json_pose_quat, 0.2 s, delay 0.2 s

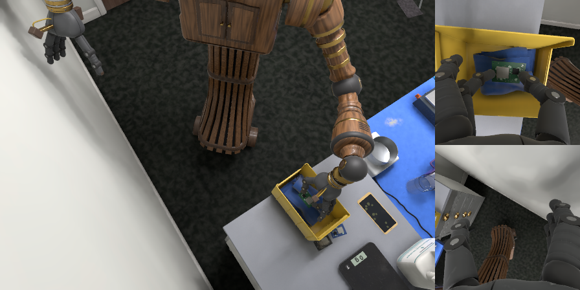R 418 -371 482, 42 2 -91, -18 -98 -11, 126, tips 0 -75 145, 23 74 147, 0 74 147, -23 74 147. L 571 400 132, 25 -23 -94, -68 -74 0, 39, tips 0 28 145, 23 -77 145, 0 -28 147, -23 -79 145. Camera 817 116 1180, -33 -7 -94, -22 98 0
{"right": {"position": [0.418, -0.371, 0.482], "rotation": [0.034, -0.971, 0.102, -0.214], "gripper": 0.126, "thumb": [0.000, -0.075, 0.145], "index": [0.023, 0.074, 0.147], "middle": [0.000, 0.074, 0.147], "ring": [-0.023, 0.074, 0.147]}, "left": {"position": [0.571, 0.400, 0.132], "rotation": [0.064, 0.918, -0.357, 0.159], "gripper": 0.039, "thumb": [0.000, 0.028, 0.145], "index": [0.023, -0.077, 0.145], "middle": [0.000, -0.028, 0.147], "ring": [-0.023, -0.079, 0.145]}}

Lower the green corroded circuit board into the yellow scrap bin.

{"left": {"position": [0.572, 0.399, 0.074], "rotation": [0.048, 0.925, -0.355, 0.129], "gripper": 0.024, "thumb": [0.000, 0.020, 0.143], "middle": [0.000, -0.014, 0.143]}}
